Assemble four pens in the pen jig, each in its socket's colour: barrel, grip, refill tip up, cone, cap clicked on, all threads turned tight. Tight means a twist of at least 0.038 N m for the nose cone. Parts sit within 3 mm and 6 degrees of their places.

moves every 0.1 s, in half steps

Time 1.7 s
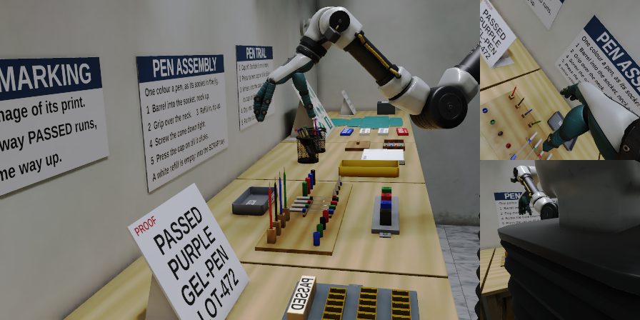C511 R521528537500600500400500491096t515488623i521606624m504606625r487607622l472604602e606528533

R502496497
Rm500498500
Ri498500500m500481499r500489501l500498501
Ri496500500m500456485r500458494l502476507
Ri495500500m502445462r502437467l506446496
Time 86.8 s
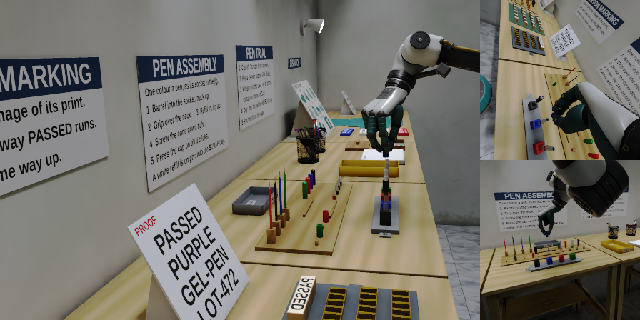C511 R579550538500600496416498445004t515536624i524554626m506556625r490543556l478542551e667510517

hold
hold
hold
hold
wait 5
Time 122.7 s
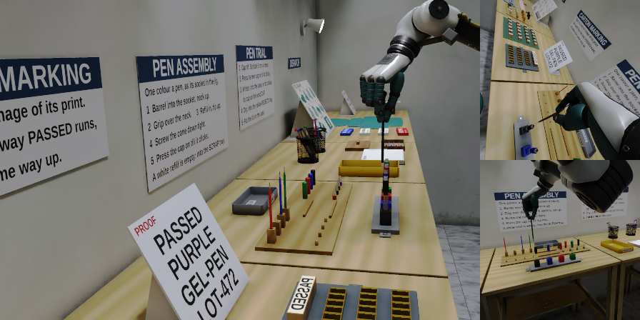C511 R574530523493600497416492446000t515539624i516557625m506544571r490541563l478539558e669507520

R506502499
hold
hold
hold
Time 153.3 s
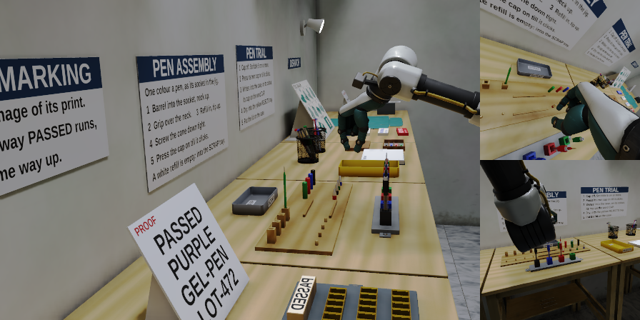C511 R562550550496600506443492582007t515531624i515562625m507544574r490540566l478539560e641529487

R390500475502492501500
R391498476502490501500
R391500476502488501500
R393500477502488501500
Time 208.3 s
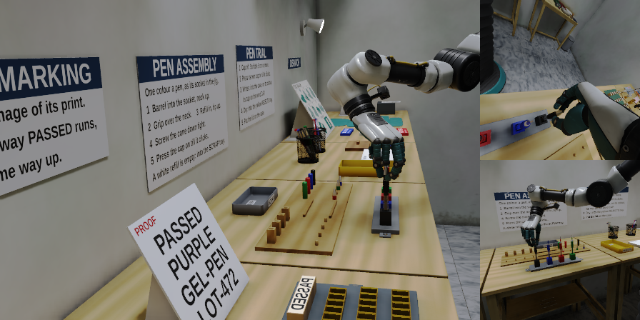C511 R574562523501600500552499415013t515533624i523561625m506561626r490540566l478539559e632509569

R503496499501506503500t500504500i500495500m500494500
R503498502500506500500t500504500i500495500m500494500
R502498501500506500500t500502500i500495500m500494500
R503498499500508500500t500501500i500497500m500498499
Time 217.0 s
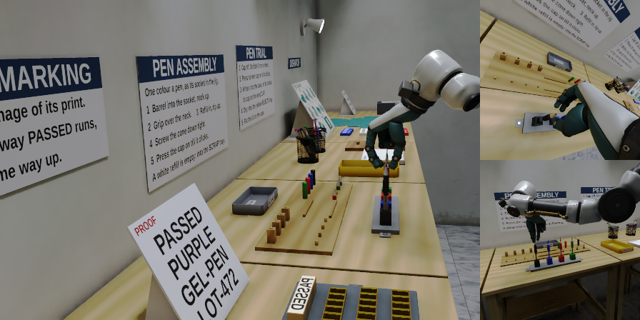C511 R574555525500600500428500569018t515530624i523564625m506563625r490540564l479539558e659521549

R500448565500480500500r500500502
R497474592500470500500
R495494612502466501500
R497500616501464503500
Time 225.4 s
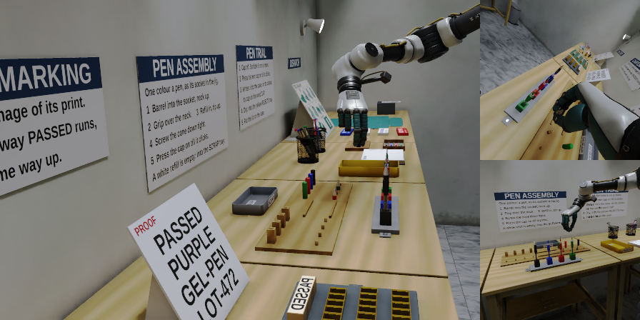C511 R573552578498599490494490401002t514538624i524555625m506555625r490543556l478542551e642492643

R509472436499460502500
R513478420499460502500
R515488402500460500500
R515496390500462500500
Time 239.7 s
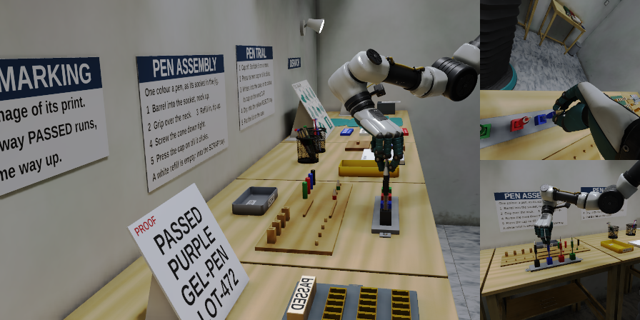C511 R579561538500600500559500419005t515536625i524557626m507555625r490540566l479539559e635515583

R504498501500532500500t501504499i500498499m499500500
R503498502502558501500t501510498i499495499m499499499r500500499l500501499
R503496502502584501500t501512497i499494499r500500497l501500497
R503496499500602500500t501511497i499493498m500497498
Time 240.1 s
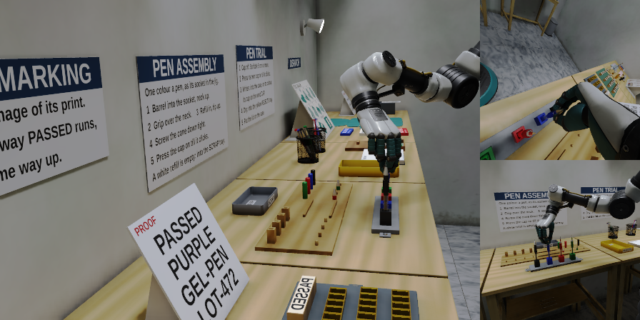C511 R579562539500600501517501401002t514539624i524557626m506554625r490540564l479539558e641521593

R503498499499610502500t502510496i498492497m500496497r500500497l501500497
R504498498499610502500t503510497m500495498r500500497l500500497
R505496496499610502500m500496498
R502496497500612500500t504510497r500500497l500500498
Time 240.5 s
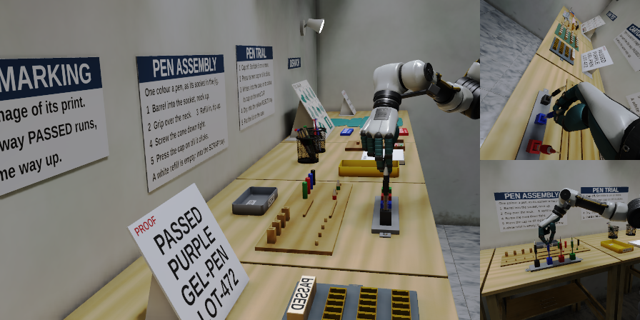C511 R579562539500600500451500413001t513539624i524556625m506553624r490540561l479539555e656530600

R501496498500610500500r500501497l500501498
R501498498502610501500
R501498498502612501500
R502498497503610499500t505511496m500497499r499501498l500501499
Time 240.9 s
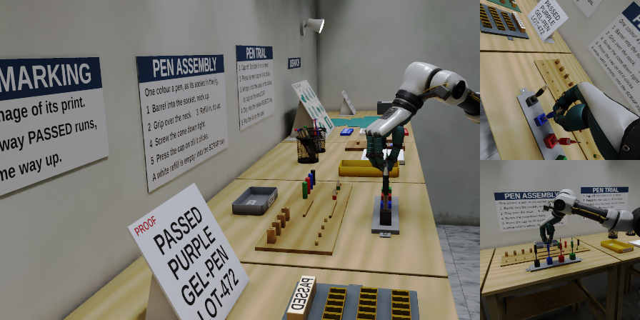C511 R579561539500600499402500483001t513539624i524556625m506553624r490541558l479540553e669536584

R501498498503612499500
R501498498503610499500
R502498497503612499500i498492497r500501499l500501499
R502498497503612499500
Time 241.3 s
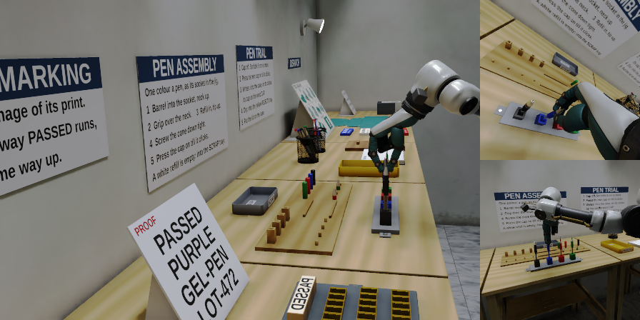C511 R579562539500600499413501549001t514539624i524556625m506553624r490542557l478541552e669533566

R501498498503606499500
R501496498501596498500
R503496499502562497500
hold
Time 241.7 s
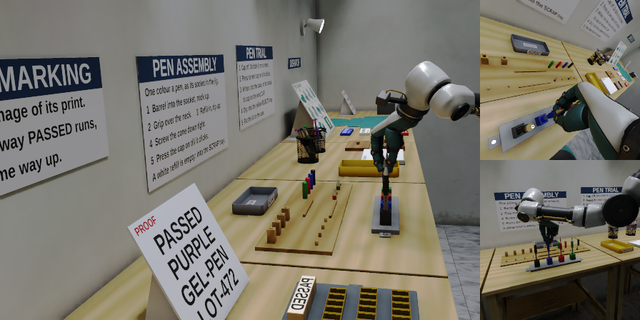C511 R579562538500600500460500592001t514539624i523556625m506553624r490542556l478542551e659524555

hold
hold
R503496499500472500500t502506498i499496498m500499499
R503496499500440500500t500501500i500499500m500499500
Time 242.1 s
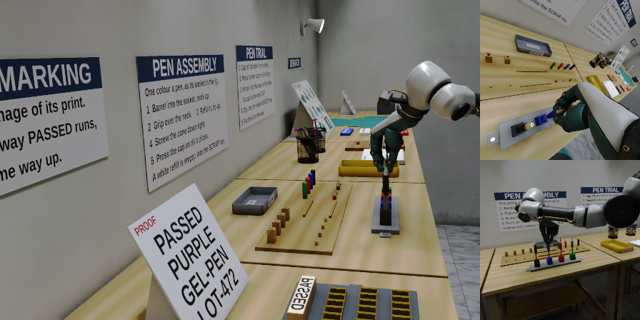C511 R579562538500600500449500586001t514538624i523556625m506553624r490542556l478542551e660525556

R503496499500412500500t500498500i500502500m500502500
R503496499500398500500t500496500i500504500m500505500
R503498499500390500500t500495499i500505499m500508500r500499502l500499501
R503498499500388500500t501495500i500505500m500508501r500499504l500499504
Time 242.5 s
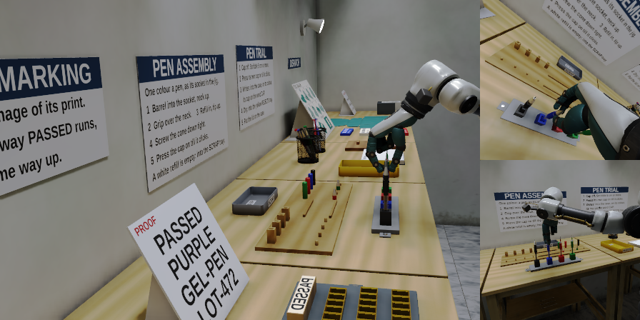C511 R579562538501600500405501530011t514534624i524561625m506559624r490542557l478541552e669533567

R502496501499388502500t501497500i500502500l500499503
R503496499499386502500m500502501r500499506l501499505
R503496499500388500500r500499505
R503498499500386500500r500499505l500500503
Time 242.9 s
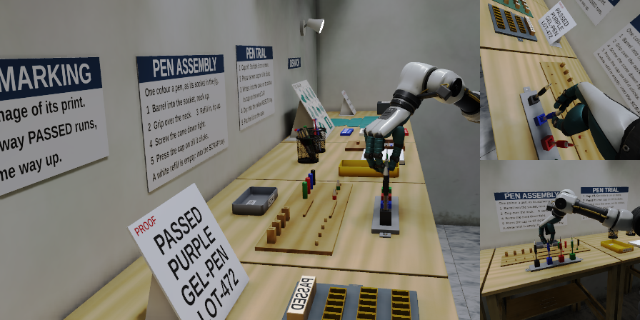C511 R579561539500600501412500453015t515532624i524562625m506562625r490540564l479540557e667535587

R503498499498386499500r500500502l500500502
R504496498498386499500r500500502
R501496498498388499500
R501496498499388497500l501500501
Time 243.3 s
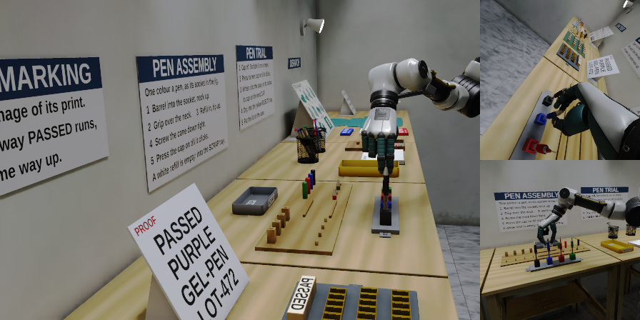C511 R579562539499600501472500404016t515532624i524562625m506562625r490540566l478540559e654528601

R500496500499388497500
R501496498499386497500l500499501
R501496498499390497500
R504494498498400499500
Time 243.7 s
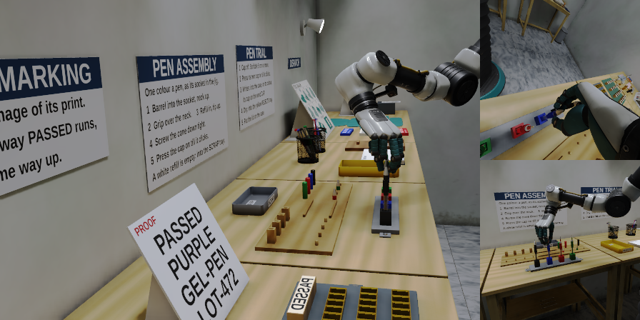C511 R579562539500600500547500412016t515532624i524562625m506562625r490540566l478539560e639519590

R506492499498436499500
hold
Rl501500500
hold
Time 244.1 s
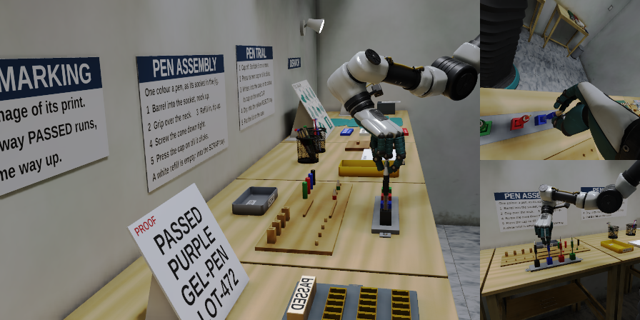C511 R579561538500600500564500423016t515532624i524562625m506562625r490540566l479539560e635514582

hold
hold
R501498498500502500500t500504500i500496500m500495500
R501498498500504500500
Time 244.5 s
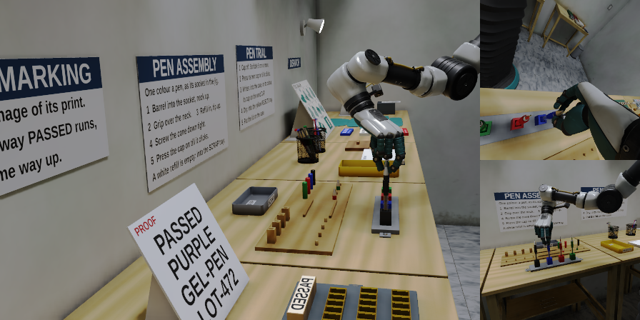C511 R579562538500600500563500422012t515533624i524560625m506560626r490540566l479539560e635514582

R503498499502506501500t500504500i500495500m500495500
R504496501502508501500t500504500i500495500m500495500
R504496501500508500500i500495500m500495500
R503496499500510500500t500499500i500498500m500494500
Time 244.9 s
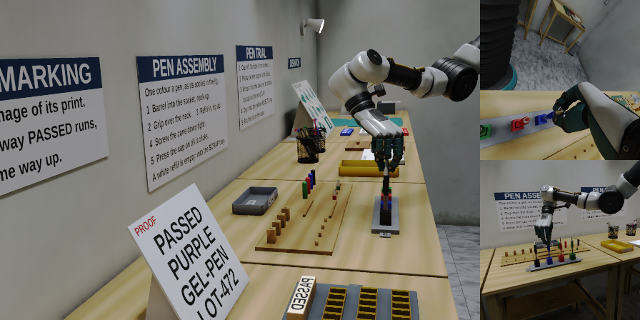C511 R579562538500600500558500419004t515536625i524556626m506554626r490540566l479539560e635515583

R503498499500532500500t501503499m500499499
R502498501500558500500t501508497i499497498m500499498r500500498l500501498
R503498502500584500500t502513496i499495498m500498498r500500497l500500497
R504496501499600502500m500497498l501500497
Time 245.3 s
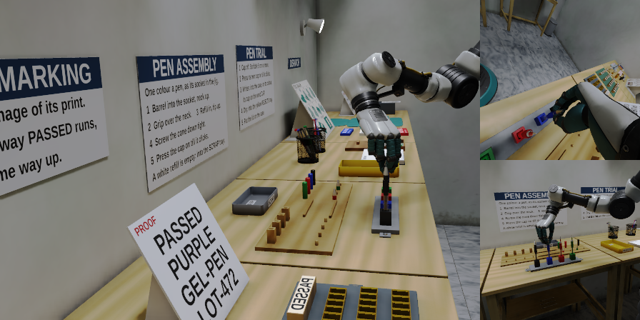C511 R579562539500600501516501401002t514538624i524556625m506554625r490540564l479539557e641521593

R504496501499608502500t502510497m499496498r500500497l501500497
R504496498500610500500i498494498r500500497
R503496495500612500500r500500497l500500498
R502496497501610503500r500500497l500500498
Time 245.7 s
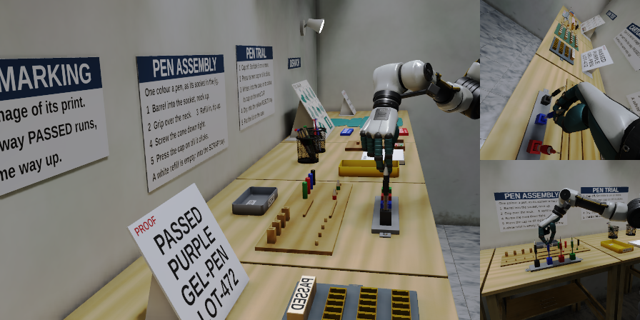C511 R579562539501600500451501413001t514538624i524556625m506553625r490540561l479539555e656530600

R501498498501610503500
R501498498502610501500r500501497l500501498
R501498498503612499500
R501498498503610499500
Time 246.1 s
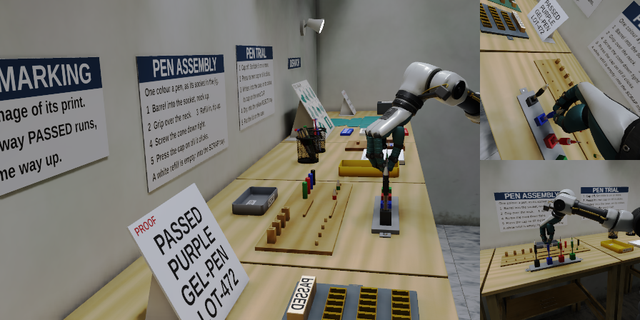C511 R579562539500600499402500482001t514538624i524556625m506553624r490541558l479540552e669536584

R501498498503610499500i499493497r500501498l500501499
R502498497503612499500
R502498497503612499500
R502496497503612499500i498494498r499502499l500501499
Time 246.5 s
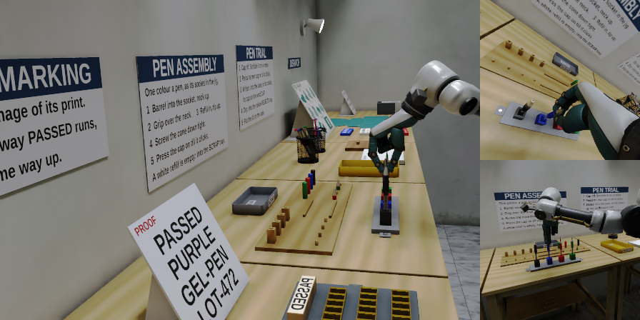C511 R579562539500600499418501557001t514538623i524555625m506553624r490541556l478541551e669533566

R501496498503606499500
R503496499503596499500
R503494499503562499500t503509497m501498499
R503494499501526498500
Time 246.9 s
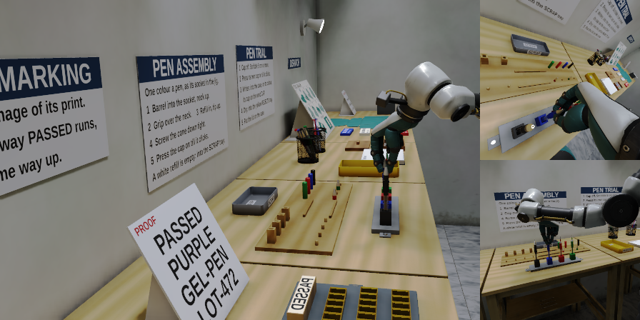C511 R579562538499600500460500591001t514538624i523556625m506553624r490543556l478542551e659524555

hold
hold
hold
hold
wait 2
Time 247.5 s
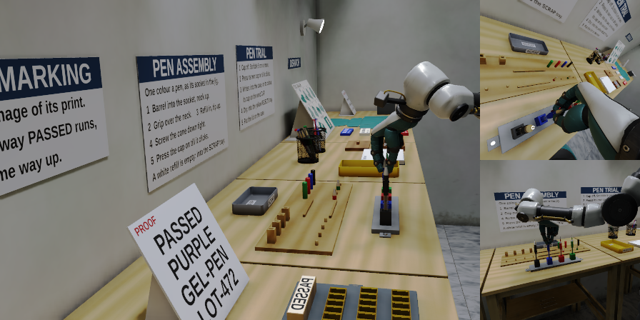C511 R579562538500600500460500592001t515538624i524556625m507553624r490543556l478542551e658524555

hold
R503494499500472500500t501505499i499496499m500499500
R503494499500440500500t499500500i500499500m500499500
R504496501500412500500t500498500i500502500m500502500
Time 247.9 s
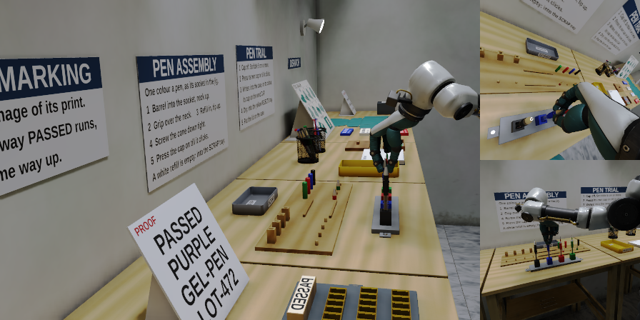C511 R579562538500600500443500582003t515537624i524556626m507553625r490543556l478542551e662527558

R504496501500396500500t500496500i500504500m500505500
R503496502500390500500i500504500
R502496501499388502500t500497500m500504500
R503498499499388502500t500499500i500502500m500504500r500499502l500499501
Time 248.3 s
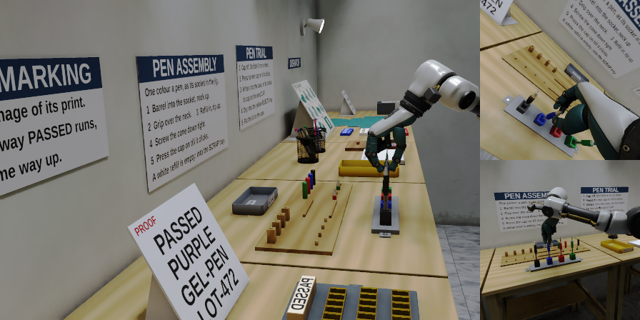C511 R579561539500600500401500511011t515533624i524561626m507558625r490543556l478542551e670535572

R503498499500388500500t500499500m500504500r500498506l501498505
R503498499500388500500m500503501r500499505l500498504
R501496498498386499500r500499503l501498506
R504498498498386499500r500498504
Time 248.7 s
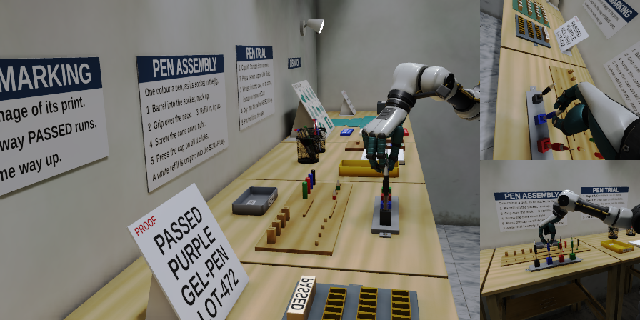C511 R579561539500600501423500436014t515533624i524562626m507562625r490541561l478539557e664534592

R503496499498388499500l501500504
R501498498498388499500l500500502
R501496498499388497500r500500502
R501496498499388497500
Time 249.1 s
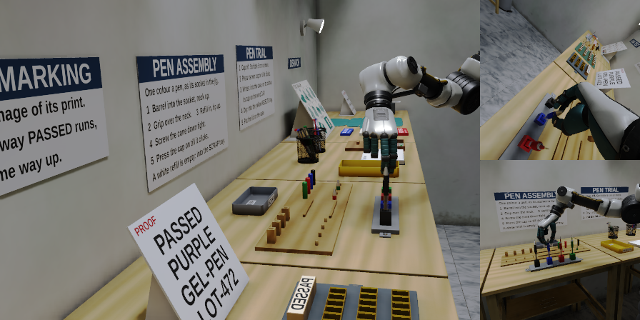C511 R579562539499600501482501402014t515532624i524562626m507562625r490539565l478539559e649526600

R500496500499388497500r500501501
R503496499498390499500r500501501
R504494498498400499500
R504494498498436499500
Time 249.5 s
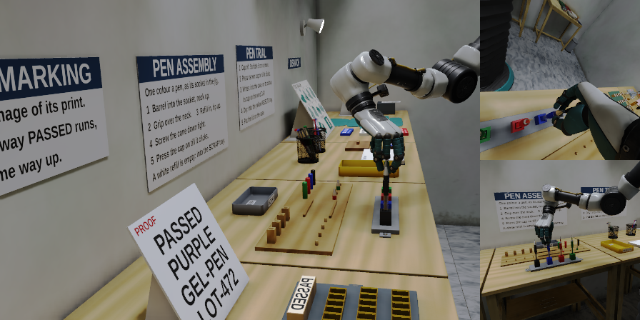C511 R579562538500600499560500420014t515532624i524562626m507562625r490540566l478539559e636516585

hold
R505496503
hold
hold
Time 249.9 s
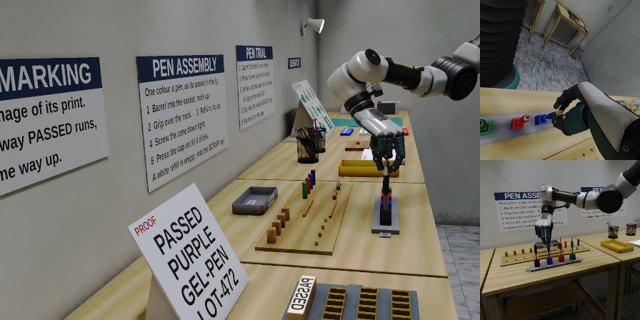C511 R579561539500600499564500423014t515532624i524562626m507562625r490540566l478539559e635514583

hold
hold
R502498497
R503498499
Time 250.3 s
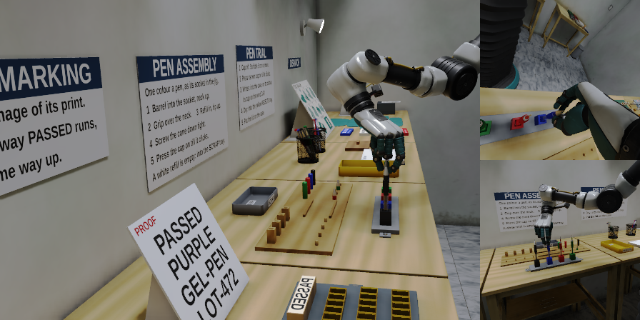C511 R579562538500600500563500423014t515532624i524562626m507562625r490540566l478539559e635514582

hold
hold
R503496499502502501500t500504501i500494500m500495500
R503496499502504501500
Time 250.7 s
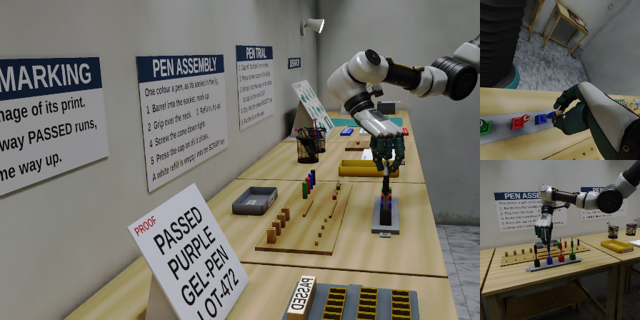C511 R579562538500600500563500422010t515534625i524559626m507559626r490540566l478539559e635514582

R503498499500506500500t500505500i500493500m500494500
R503498499500508500500t500506500i500493500m500494500
R503496499500508500500t500502499i500498499m500494499
R504496501500510500500t501504499i499497499m500499499
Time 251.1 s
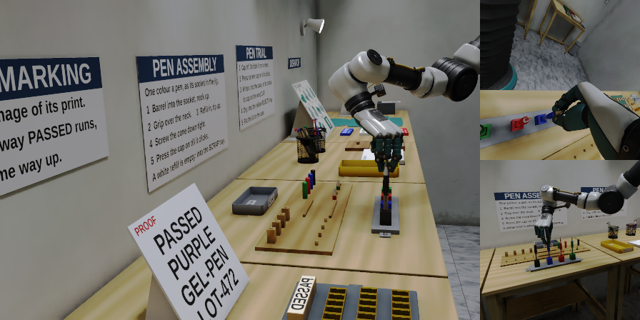C511 R579562538500600500558500419004t514535625i524554626m507554626r490540566l478539559e635515583

R504498501500532500500t501509497i499496498m499498498r500500498l501500499
R503498499500558500500t502513496i499494498m499498498r500500497l501501497
R502498501500584500500m499496498
R504496501500600500500t503512496i498493497m500496498r500500497l501500497
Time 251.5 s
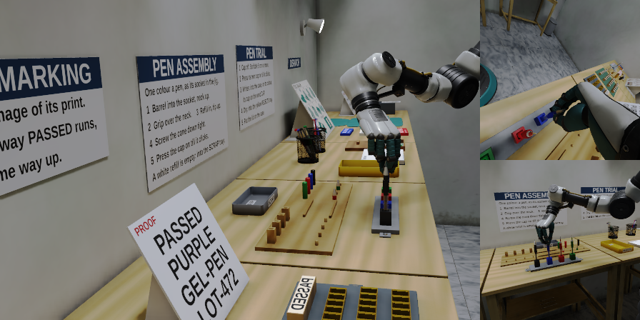C511 R579562539500600501516501401001t514538624i525554626m506554625r490540563l479540557e641521593

R504496501499608502500r500500497l500500498
R504496498499610502500l500500498
R502496497500610500500r500500497l500500498
R502496497500610500500
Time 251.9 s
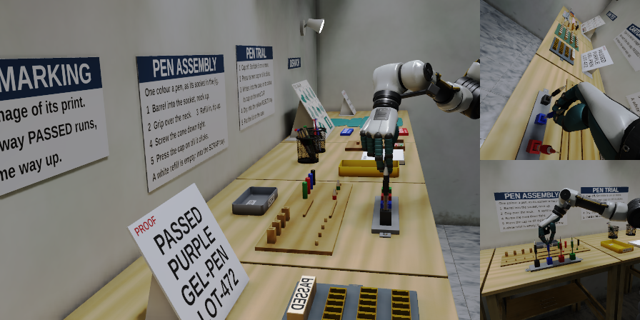C511 R579562539501600500443500418001t514539624i525555626m506554625r490540560l479540554e656530600

R502498497502610501500i498492497r500501497l500501498
R501500498502610501500
R501498498502610501500
R501498498503610499500i497492497r500501498l500501498
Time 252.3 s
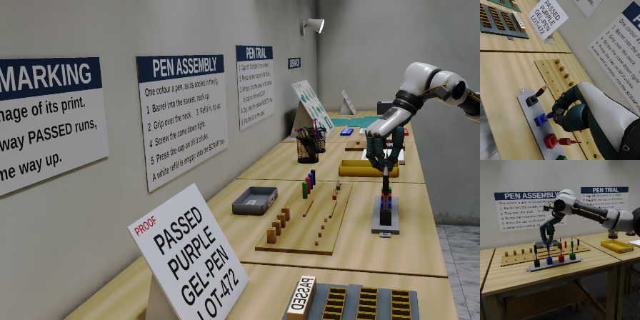C511 R579562539500600499404500473000t514539624i525554626m506554625r490541558l478541553e669536584

R502498497503612499500
R502498497503612499500
R502498497503610499500r499502499
R501498498503610499500
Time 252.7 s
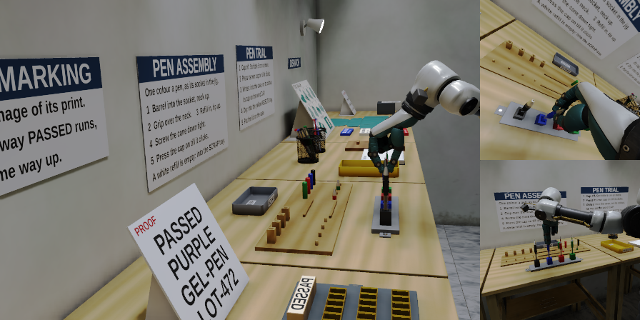C511 R579562539500600499412500548001t514539624i524555626m506554625r490542556l478541551e669533566

R503498499501608498500
R503496499501598498500
R503496499502562497500
R503496499504524498500
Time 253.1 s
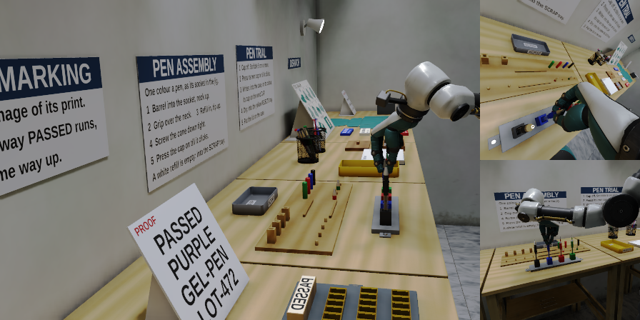C511 R579562538500600499459500591001t514538624i524554626m506554625r489543556l478541551e659524556

R504496501501506498500
hold
R503496499
R501496498501486498500t502506498i499496498m500498499
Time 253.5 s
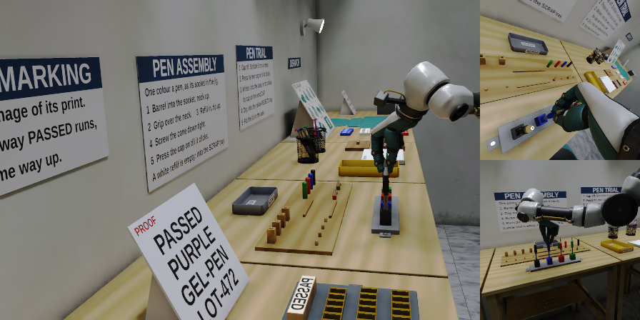C511 R579562539500600500460500591001t514538624i524554626m506554625r489543556l478541551e658524555

R504496498500460500500t500501500i500499500m500499500
R504496498500430500500t500498500i500502500m500502500
R504496501500406500500t500496500i500504500m500505500
R503496502500394500500t500494499i500507499m500508500r500499502l500499501
